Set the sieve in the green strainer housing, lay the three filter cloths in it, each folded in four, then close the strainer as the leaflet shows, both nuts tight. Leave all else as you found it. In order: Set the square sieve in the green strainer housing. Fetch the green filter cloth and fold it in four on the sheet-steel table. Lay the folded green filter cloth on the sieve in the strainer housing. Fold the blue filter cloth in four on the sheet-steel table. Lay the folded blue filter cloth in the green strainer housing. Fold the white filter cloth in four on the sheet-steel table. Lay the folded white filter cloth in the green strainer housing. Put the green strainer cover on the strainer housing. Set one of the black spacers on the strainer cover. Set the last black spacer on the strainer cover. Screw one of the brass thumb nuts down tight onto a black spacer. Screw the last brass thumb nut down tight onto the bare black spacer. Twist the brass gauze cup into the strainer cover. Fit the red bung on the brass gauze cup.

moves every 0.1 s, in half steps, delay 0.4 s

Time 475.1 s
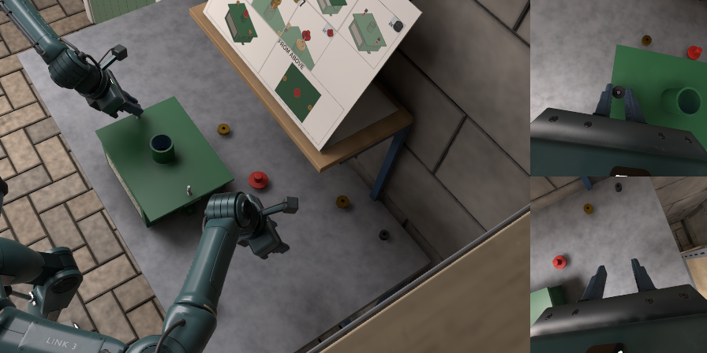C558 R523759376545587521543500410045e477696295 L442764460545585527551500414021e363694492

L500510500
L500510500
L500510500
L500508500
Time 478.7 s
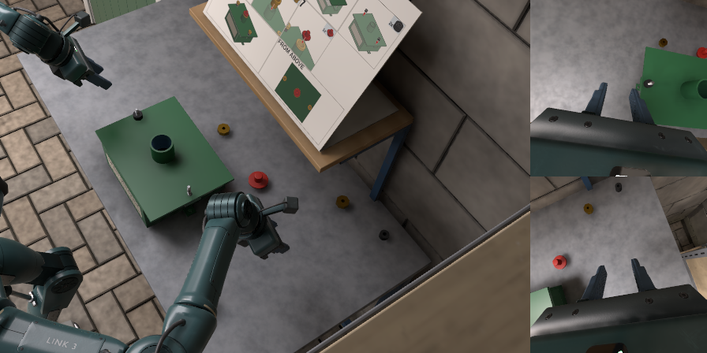C558 R523759376545587521543500410045e477696295 L421753474546585527551500414040e331696491

L452510551
L457508546
L465508536
L476506524502500500500
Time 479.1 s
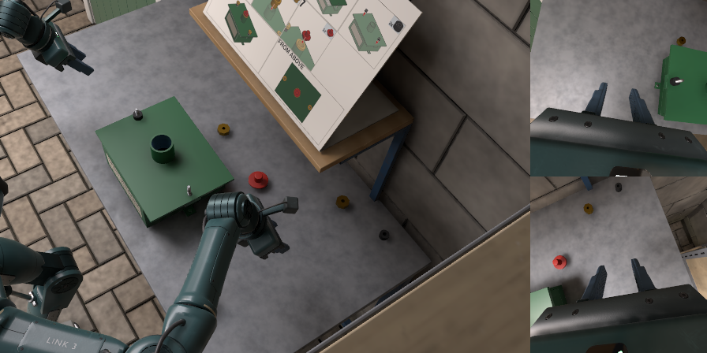C558 R523759376545587521543500410045e477696295 L408756486545585527551500414040e312701483

L488504512
hold
hold
hold
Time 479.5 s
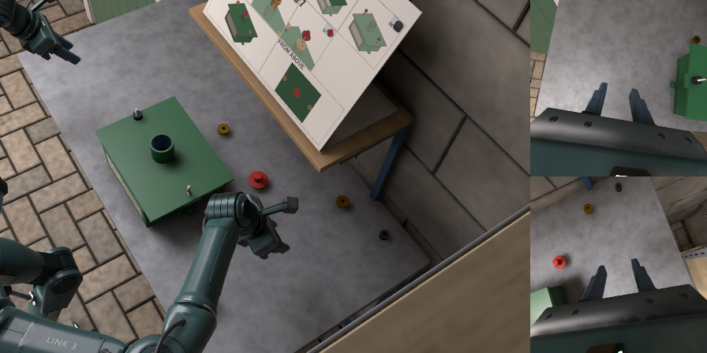C558 R523759376545587521543500410045e477696295 L400758495546585527551500414040e301704475

R500500498 L502498500
R501500496 L504498499 B500500501
R501500494500502500500 L506500499500502500500 B500500503
R500500490 L508500499 B500500505
R502500488500502500500 L512500496500502500500 B500500506
R501500484500502500500 L515500495500504500500 B500500507
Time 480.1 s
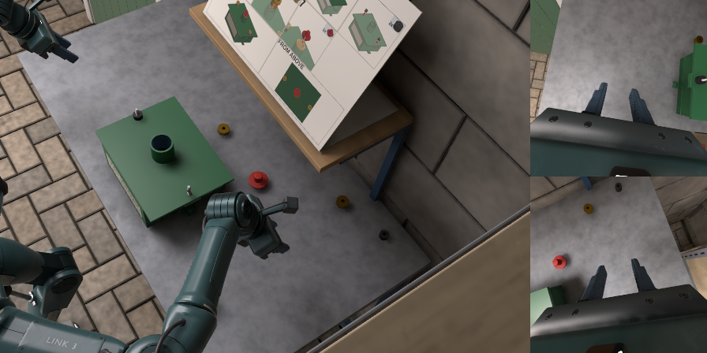C558 R523759376545587521543500410045e477696295 L399758496546585527551500414040e299704474

R501500482500504500500 L517502495 B500500508
R502500477500504500500 L517500495500504500500 B500500510
R504500475500504500500 L521500494500506500500 B500500511
R503500471500506500500 L525500492500506500500 B500500512
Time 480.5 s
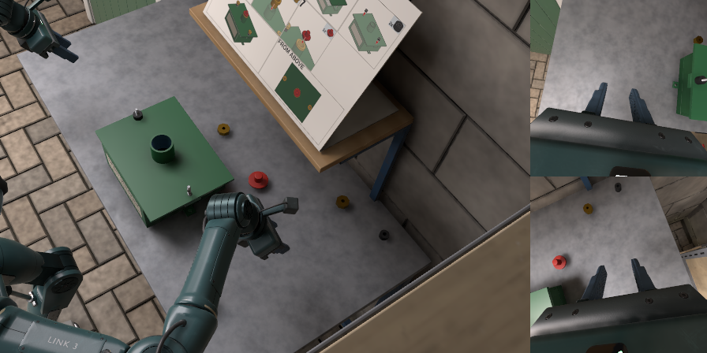C558 R523759376545587521543500410045e477696294 L399758496546585527551500414040e299704474

R503500469500506500500 L527500492500506500500 B500500514
R503500467500506500500 L527500492500506500500 B500500515
R502500463500506500500 L529500491500506500500 B500500516
R504500461500508500500 L533500491500506500500 B500500517
